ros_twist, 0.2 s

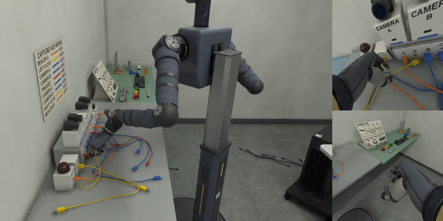R 264 -371 241, 19 49 -85, 93 -37 0, 17, tips 17 24 106, 17 69 108, 6 43 74, -10 40 66, -21 39 60. L 250 496 69, 13 -5 -99, -30 -95 1, 11, tips 15 -29 124, 15 -65 125, 7 -44 74, -10 -40 66, -21 -39 60. Base. Camera -666 1125 776, 57 -72 -40, -77 -64 5

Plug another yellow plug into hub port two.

right_twist: {linear: {x: 0.000, y: 0.000, z: 0.000}, angular: {x: 0.00, y: 0.00, z: 0.00}}
right_gripper: {position: 0.017}
right_thumb: {thumb_x: 0.000, thumb_y: 0.000, thumb_z: 0.000}
right_index: {index_x: 0.000, index_y: 0.000, index_z: 0.000}
right_middle: {middle_x: 0.000, middle_y: 0.000, middle_z: 0.000}
right_ring: {ring_x: 0.000, ring_y: 0.000, ring_z: 0.000}
right_little: {little_x: 0.000, little_y: 0.000, little_z: 0.000}
left_twist: {linear: {x: -0.002, y: 0.001, z: -0.002}, angular: {x: 0.02, y: 0.00, z: -0.04}}
left_gripper: {position: 0.010}
left_thumb: {thumb_x: 0.000, thumb_y: 0.000, thumb_z: 0.000}
left_index: {index_x: 0.000, index_y: 0.000, index_z: 0.000}
left_middle: {middle_x: 0.000, middle_y: 0.000, middle_z: 0.000}
left_ring: {ring_x: 0.000, ring_y: 0.000, ring_z: 0.000}
left_little: {little_x: 0.000, little_y: 0.000, little_z: 0.000}
cmd_vel: {linear: {x: 0.000, y: 0.000}, angular: {z: 0.00}}
